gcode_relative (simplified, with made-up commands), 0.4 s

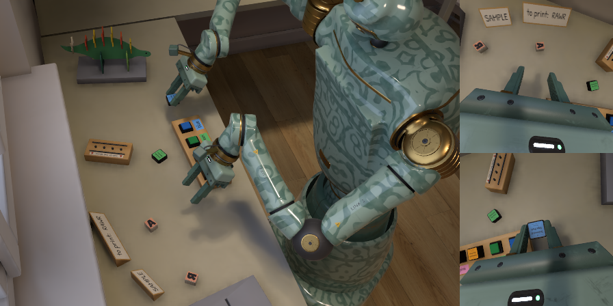R 485 -339 92, 58 -1 -81, -2 -100 0, 33. L 540 12 114, 58 4 -81, 5 -100 -1, 49. Base. Camera 777 718 1147, -27 -58 -76, -93 35 6

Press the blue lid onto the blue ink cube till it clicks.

T1 G91 G1 X-30.8 Y58.1 Z-14.6 A-0.1 B0.2 C2.7 S0.5
T2 G91 G1 X-0.4 Y0.5 Z-0.2
